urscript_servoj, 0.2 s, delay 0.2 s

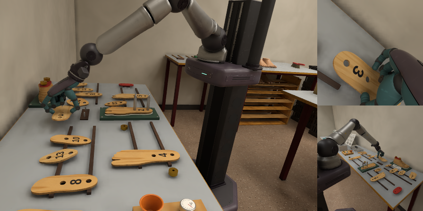R joints -20 67 -28 67 34 19 -3, 741 47 41, -6 0 -100, 98 -19 -6, 33, tips 16 14 111, 16 79 109, 6 45 65, -10 42 58, -22 41 52. Torso joints 696. Base. Camera 798 830 378, -46 -81 -35, -88 46 10
servoj([-0.3550, 1.1754, -0.4892, 1.1725, 0.5999, 0.3343, -0.0489])
rq_move(168)
set_thumb([0.016, 0.014, 0.111])
set_index([0.016, 0.079, 0.109])
set_middle([0.006, 0.045, 0.065])
set_ring([-0.010, 0.042, 0.058])
set_little([-0.022, 0.041, 0.052])
set_torso([0.696])
set_base([0.000, 0.000, 0.0000])

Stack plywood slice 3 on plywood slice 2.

servoj([-0.0778, 0.8045, -0.0839, 1.4847, 0.4500, 0.3960, -0.7237])
rq_move(208)
set_thumb([0.016, 0.029, 0.107])
set_index([0.018, 0.066, 0.106])
set_middle([0.006, 0.045, 0.063])
set_ring([-0.010, 0.043, 0.056])
set_little([-0.022, 0.042, 0.051])
